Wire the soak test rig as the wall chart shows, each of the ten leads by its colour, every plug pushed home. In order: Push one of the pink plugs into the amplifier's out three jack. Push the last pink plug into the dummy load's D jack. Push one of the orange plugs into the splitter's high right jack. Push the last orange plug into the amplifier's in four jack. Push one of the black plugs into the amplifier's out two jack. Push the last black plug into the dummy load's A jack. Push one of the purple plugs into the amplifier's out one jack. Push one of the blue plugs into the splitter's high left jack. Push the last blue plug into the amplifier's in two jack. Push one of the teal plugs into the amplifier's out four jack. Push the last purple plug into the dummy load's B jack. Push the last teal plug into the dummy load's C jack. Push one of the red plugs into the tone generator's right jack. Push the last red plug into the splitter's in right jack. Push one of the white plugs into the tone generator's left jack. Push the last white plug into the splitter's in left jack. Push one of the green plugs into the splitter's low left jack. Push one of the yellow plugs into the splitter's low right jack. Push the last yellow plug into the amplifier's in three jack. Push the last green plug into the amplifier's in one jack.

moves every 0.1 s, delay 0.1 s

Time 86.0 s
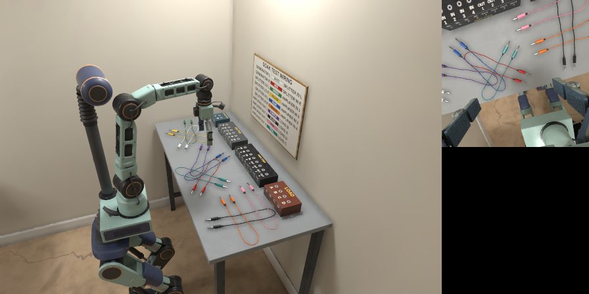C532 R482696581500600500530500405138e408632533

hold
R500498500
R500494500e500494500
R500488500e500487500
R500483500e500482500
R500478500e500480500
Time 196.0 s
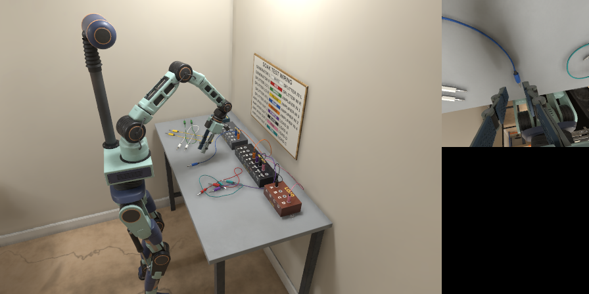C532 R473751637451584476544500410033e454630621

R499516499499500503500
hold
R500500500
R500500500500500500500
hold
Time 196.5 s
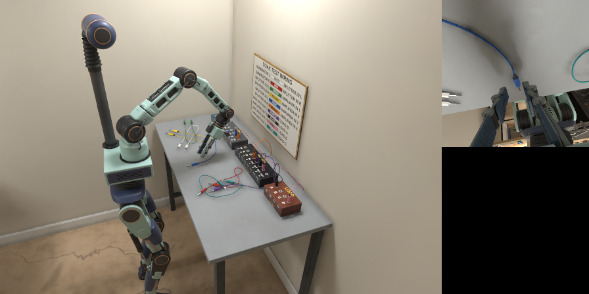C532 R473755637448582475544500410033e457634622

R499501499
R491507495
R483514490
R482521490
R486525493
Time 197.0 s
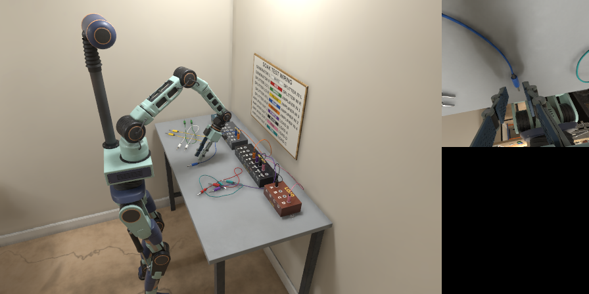C532 R467761634448582475544500410033e457634622

R493523496
R497518498
R499510500
hold
R499504500500500500490
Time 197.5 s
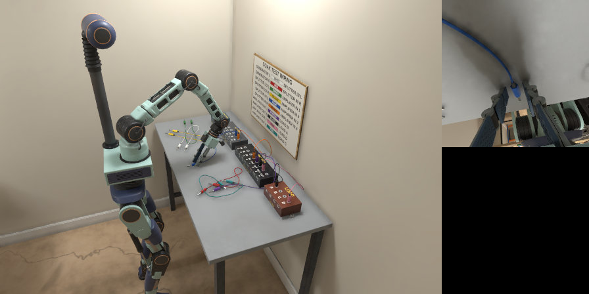C532 R465767633448582475544500410033e458638624

R499504500500500500490
R499504500501500500490
R499504501501500500490
R499504501500500500490
R499504502500500500480
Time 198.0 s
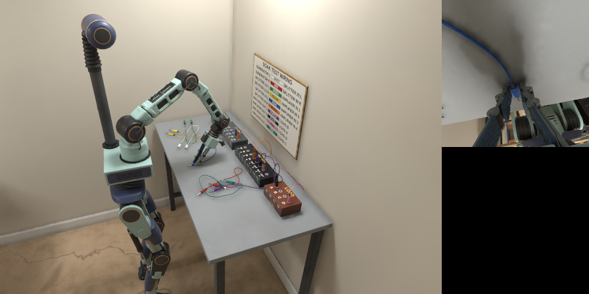C532 R465768632448582474544500410015e458638624

hold
hold
hold
hold
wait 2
R502489502
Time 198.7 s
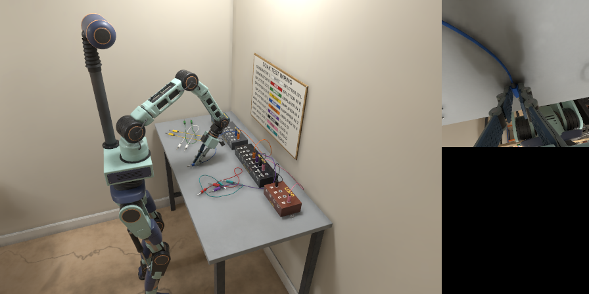C532 R465768632448581474544500410014e458638624

R506473503501500499500
R510456502502500496500
R512446502503500493500
R516442503504500490500
R520441503505501489500
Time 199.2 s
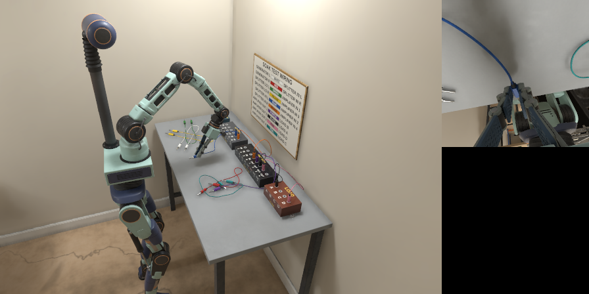C532 R470747634455587478544500410014e448619616

R524442504505501488500
R528443505505501488500
R530446506505501488500
R533447507505501488500
R534447507505500488500
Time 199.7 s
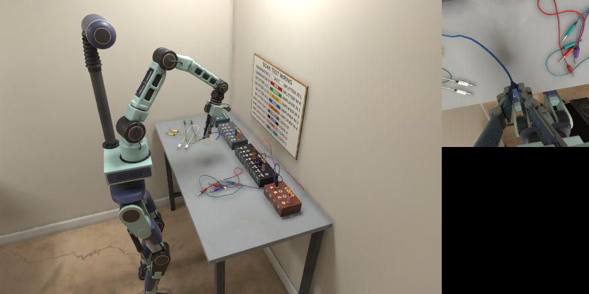C532 R484716636477597488542499409014e434603604

R534447507506500487500
R535447507506501487500
R534447506505501487500
R536447507505501487500
R536450508506501487500
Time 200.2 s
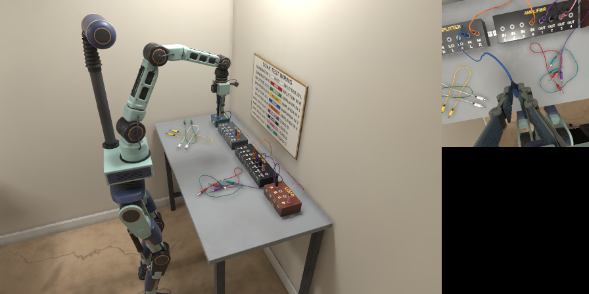C532 R503686640501600498541498409014e428598598

R542453509506501487500
R547461511506501487500
R554474515506501486500
R559487517506501486500
R561500517506501486500e523516514
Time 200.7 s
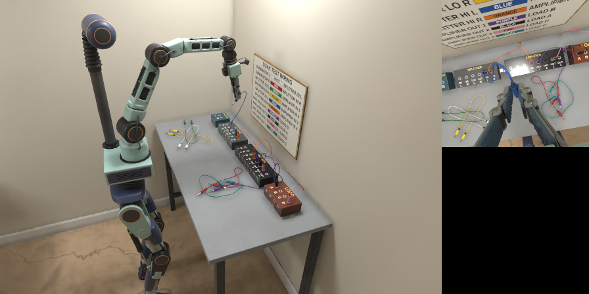C532 R529665646525596508538498408014e435602600

R560513518507501486500e521517513
R552530517507500486500
R541544512506500486500
R525555507506501486500
R510561503506501486500
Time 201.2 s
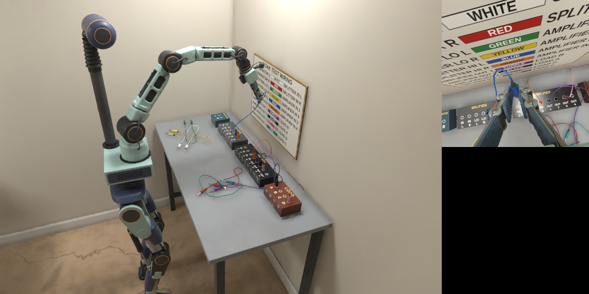C532 R556679653547586518537499407014e443609605

R498564499506501487500
R489563497506501488500
R479561493505501488500
R470557489505501488500
R463550486505501489500
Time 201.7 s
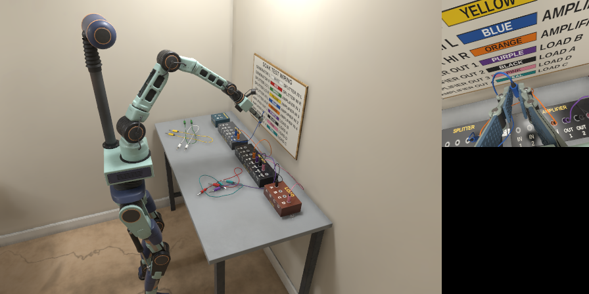C532 R552712652567570525535500406014e440609609

R461545485505501490500
R472542489503500493500
R484541495501500497500
R495535498
R498525499
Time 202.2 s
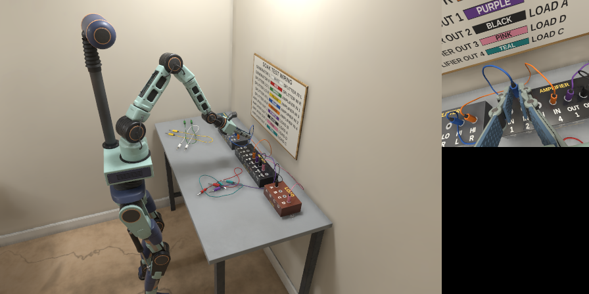C532 R538733646576558529535501406014e443615616

R499513500500500500500
hold
hold
R500500500
hold
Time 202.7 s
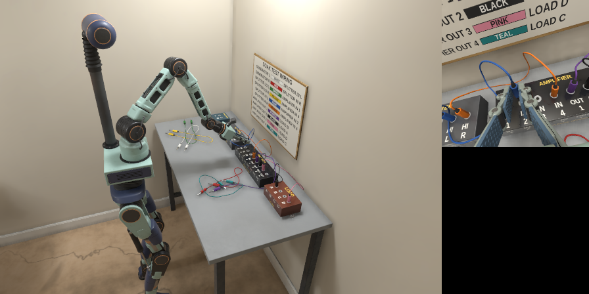C532 R537740646576558528535500406014e446620619

R500501500
R499504500
R499507500
R499509500
R500510500
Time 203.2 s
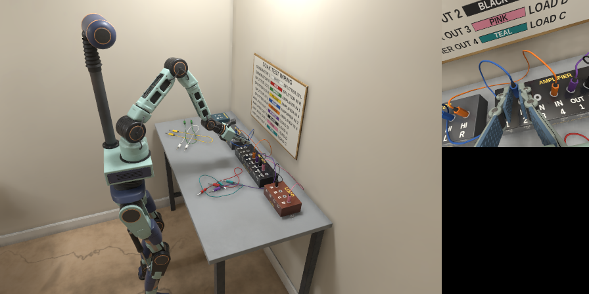C532 R537742646576558528535500406014e448622620

R500512499
R499518499
R498524499
R497530499
R495534498
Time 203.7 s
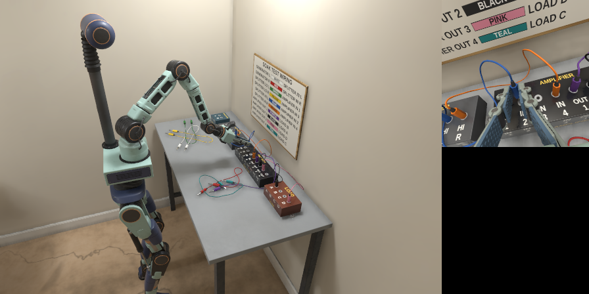C532 R538745647579553530534501406015e451626622

R494534497
R493532497
R497519501
hold
hold
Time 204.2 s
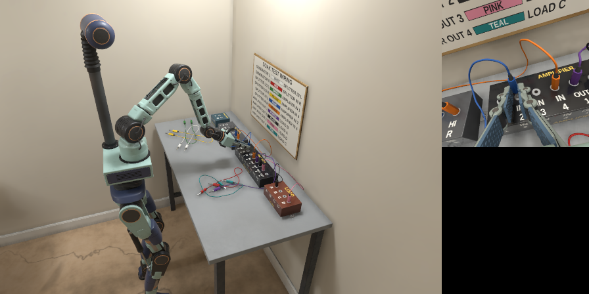C532 R537750646579554529534501406012e452630623

R498519501
hold
R499514502
R500509502
R500504502
R501500502
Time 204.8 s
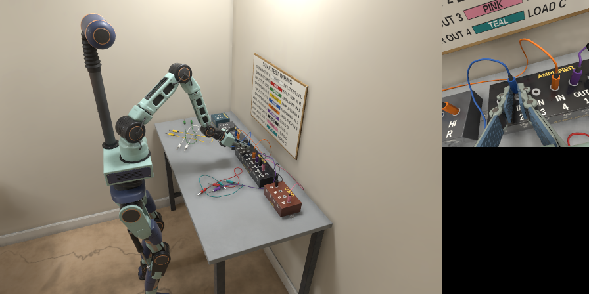C532 R537750646578557528534500406012e451628623

R501499503
hold
hold
R502499503500499503500
R503499502499499505500
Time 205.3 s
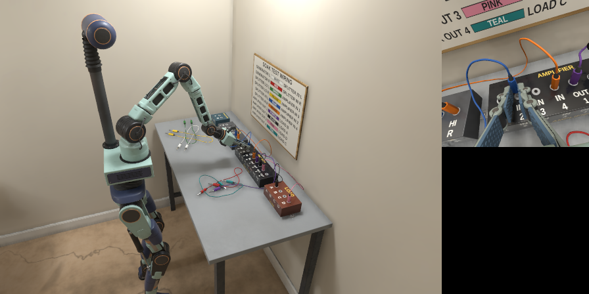C532 R537750646576559528534500406012e451627621

R503500502
R503503502500500501500
R503505502
R503508502
R503510502
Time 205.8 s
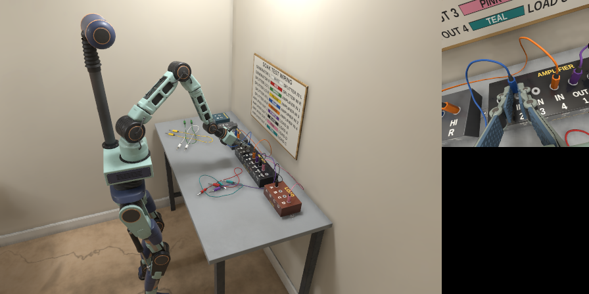C532 R537750646574561528534501406012e451626620

R503512502
hold
hold
R502508502500500501500
R501505502501500499500
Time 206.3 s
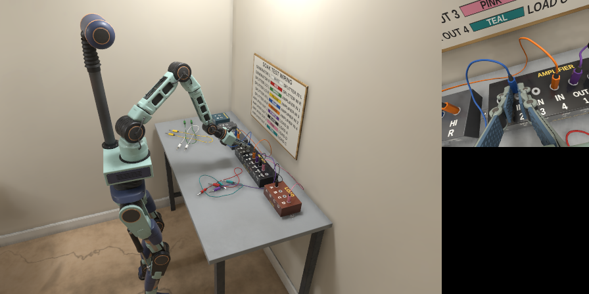C532 R537750646575560528534501406012e451627621

R500503501502500496500
R500501501502499495500
R500500501501499497500
R501500501501500499500
hold
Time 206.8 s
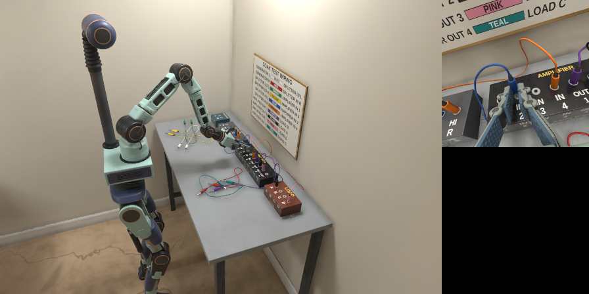C532 R537750646578555529534501406012e452629622

hold
R500500501501500498500
R499500501502500496500
R499502501
R500504501
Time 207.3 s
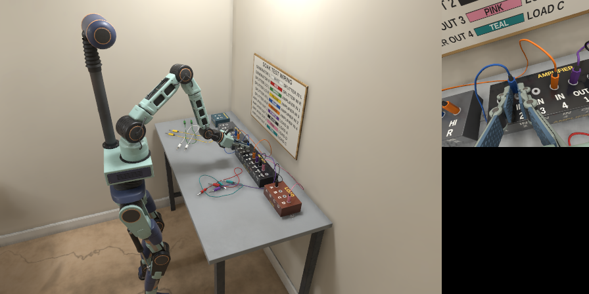C532 R536750645581551530534501406012e452630624

R500506501
R500507501
R500508501
R500508501
R500505501
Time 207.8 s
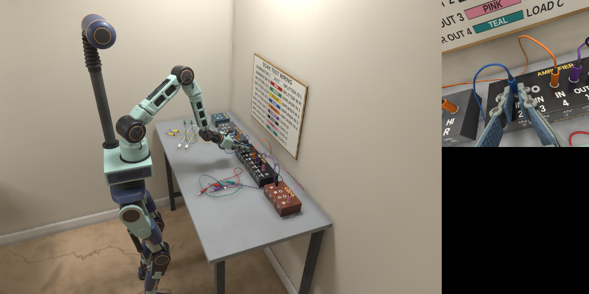C532 R536752645581551530534501406012e454632624

hold
hold
R500502501
R500501501500499500510
hold
R500500501
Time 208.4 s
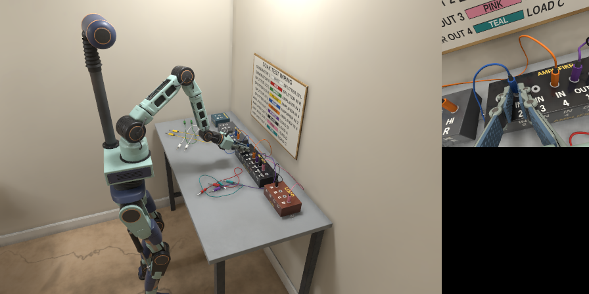C532 R536752646581551531535501406016e454632624

hold
R500498500500500501500
R501491501498500504500
R502484501496500507500
R501487501497500505500
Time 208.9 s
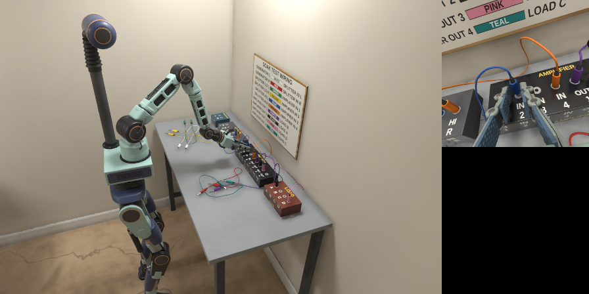C532 R537748646578556529535501406022e451627622

hold
hold
R501500500500500500478
hold
hold
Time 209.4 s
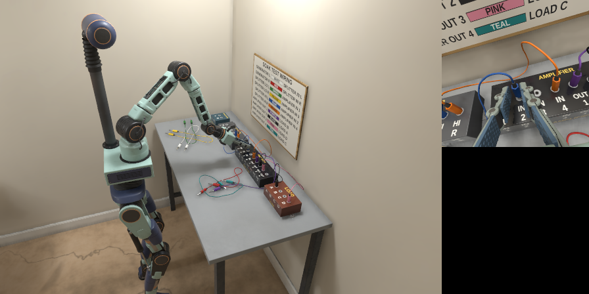C532 R537747646577557528535500406013e450626621

hold
hold
hold
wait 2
R499505501
R499509501
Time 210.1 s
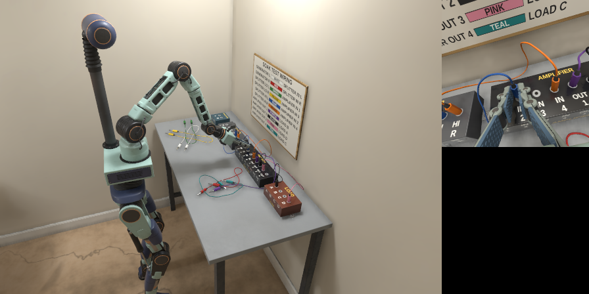C532 R537747646577557528534500406012e450626621

R499514501
R499518501
R499522501
R499520501
R499516501499500503500
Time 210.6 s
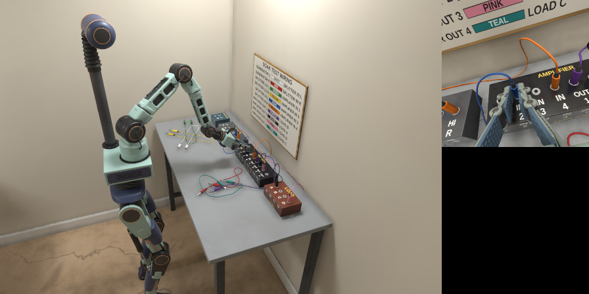C532 R537751646579555529534500406012e452630623

hold
hold
R499509501
R499503501499500504517
R499502501
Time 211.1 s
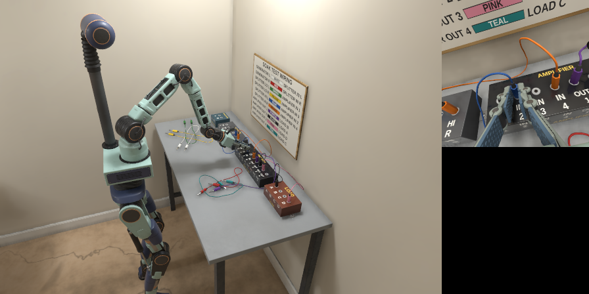C532 R537751646578555528534500406012e452629623

R499502501499499502500
hold
hold
hold
R498498499
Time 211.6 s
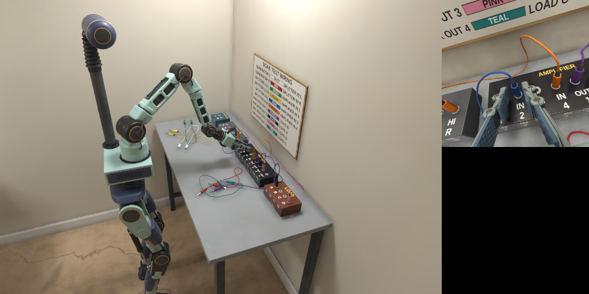C532 R537751646577557528535500406029e452628622

R490489496
R480480492500500501500
R476476489497500506500
R476476486494499512504
R477477482492499517500
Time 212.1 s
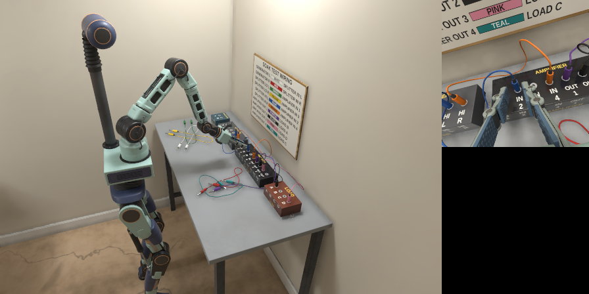C532 R529742643573563527535500406029e443615615

R478478476491499521500
R480483471490499522500
R483488466490499522500
R487494464490499522500
R491497461490499522500
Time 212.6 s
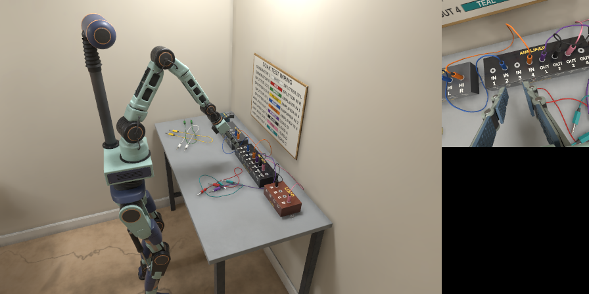C532 R517733628543589515537498407033e437602595

R493501461490498522500
R495504462490498523500
R496506462490499522500
R496507462490499522500
R496507462490499522500
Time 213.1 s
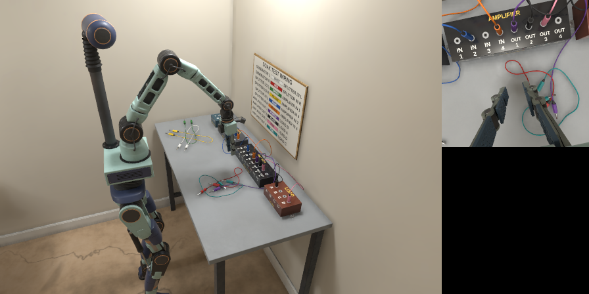C532 R514734607504600499541498409033e449608589

R496508462490499522500
R496511464491499521500
R497515466491499521500
R498521470490499520500
R499525477491498518500
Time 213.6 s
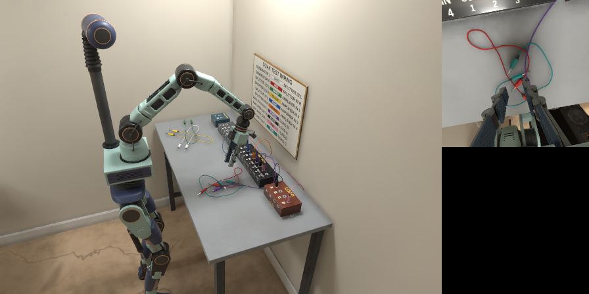C532 R511740587463591482544500410033e468628589

R499526487494499513500
R500525494496500507500
R499516498498499503500
hold
R500500501500500499500
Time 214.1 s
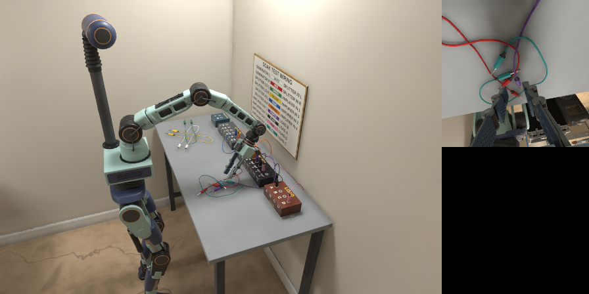C532 R511751582448581474545501411033e476643590

hold
R500500501500499500490
R497500503500493500500
R493501506500486500500
R490502508500478500500
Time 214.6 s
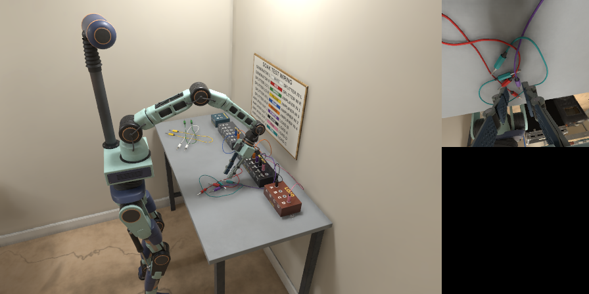C532 R510751583450582471551500414023e475641593

R489502509500472500500
R488502510500468500500
R487502510500465499500
R486502510500464499500
R486502510499464500500
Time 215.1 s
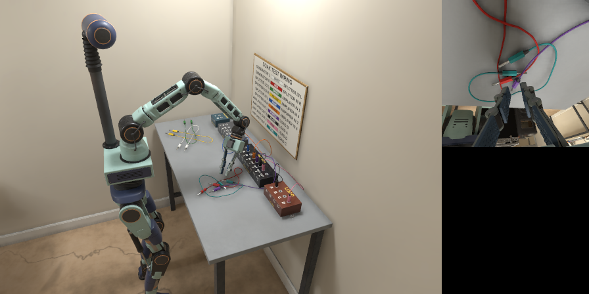C532 R503753588475582449590500456023e464629604

R486502511499464500500
R487502511500465500500
R486502510500465500500
R487502509500465500500
R488502508500469500500
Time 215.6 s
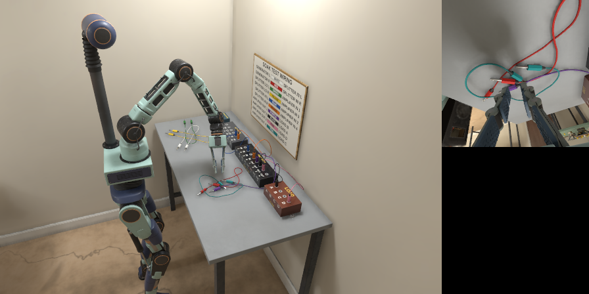C532 R496754594513582444597500523023e449618612

R489501507500474500500
R489502507500481500500
R490502507500488500500
R494501505500494500500
hold
